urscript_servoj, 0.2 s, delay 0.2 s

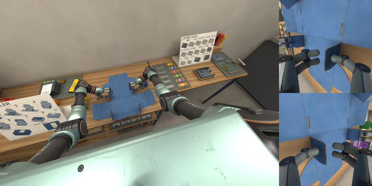R joints 36 -1 43 39 -81 -98, 586 -78 58, -1 63 -78, -3 78 63, 30, tips 0 -24 129, 12 23 130, -12 23 130. L joints 32 4 50 42 -83 -96, 581 124 60, 3 -63 -78, -2 78 -63, 25, tips 0 21 129, 12 -21 130, -12 -21 130. Torso joints 825. Base. Camera 121 -17 770, 49 -13 -86, -26 -97 0
servoj([0.6222, -0.0208, 0.7577, 0.6747, -1.4208, -1.7158]) # right
rq_move(195) # right
set_thumb([0.000, -0.024, 0.129]) # right
set_index([0.012, 0.023, 0.130]) # right
set_middle([-0.012, 0.023, 0.130]) # right
servoj([0.5556, 0.0621, 0.8711, 0.7408, -1.4567, -1.6779]) # left
rq_move(204) # left
set_thumb([0.000, 0.021, 0.129]) # left
set_index([0.012, -0.021, 0.130]) # left
set_middle([-0.012, -0.021, 0.130]) # left
set_torso([0.825])
set_base([0.000, 0.000, 0.0000])

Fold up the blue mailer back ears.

servoj([0.7478, -0.0278, 0.5462, 0.6157, -1.3806, -1.7187]) # right
rq_move(215) # right
set_thumb([0.000, -0.019, 0.129]) # right
set_index([0.012, 0.018, 0.130]) # right
set_middle([-0.012, 0.017, 0.130]) # right
servoj([0.6530, 0.0526, 0.7146, 0.6747, -1.4451, -1.6756]) # left
rq_move(219) # left
set_thumb([0.000, 0.016, 0.127]) # left
set_index([0.012, -0.016, 0.129]) # left
set_middle([-0.012, -0.016, 0.129]) # left
set_base([0.000, 0.000, -0.0001])
